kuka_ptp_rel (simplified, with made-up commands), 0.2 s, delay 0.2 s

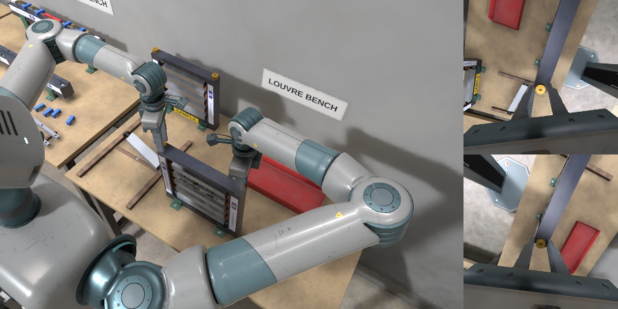R joints 107 44 -105 125 -83 80 154, 489 -195 1063, 0 -1 -100, 96 26 0, 34. L joints 95 32 -90 122 -85 90 -154, 488 102 1063, 0 0 -100, -89 -45 0, 34. Torso joints 775. Base. Camera 0 -437 1902, 54 31 -79, 53 -84 3

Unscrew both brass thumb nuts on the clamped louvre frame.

R: PTP_REL {A1 -0.79, A2 0.13, A3 0.80, A4 0.09, A5 -0.43, A6 0.47, A7 -22.95}
R: GRIP(0.2)
L: PTP_REL {A1 0.59, A2 0.05, A3 -0.98, A4 0.14, A5 0.02, A6 -0.83, A7 23.35}
L: GRIP(0.0)
SET_torso({t1 1.3})
